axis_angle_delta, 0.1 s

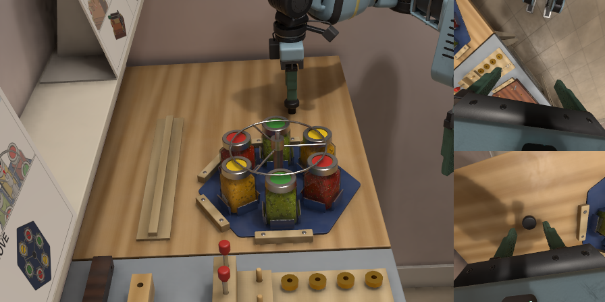R 183 -625 64, 0 0 -100, 68 73 0, 54. L 431 -32 252, 0 0 -100, 0 100 0, 110. Base. Camera 1119 285 805, -52 -64 -57, -74 66 -6

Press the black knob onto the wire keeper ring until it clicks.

right position: 0.0 0.0 -0.1; rotation: -0.65 -0.07 0.76 0.2
left position: 0.0 0.0 0.0
base: 0.0 0.0 0.0
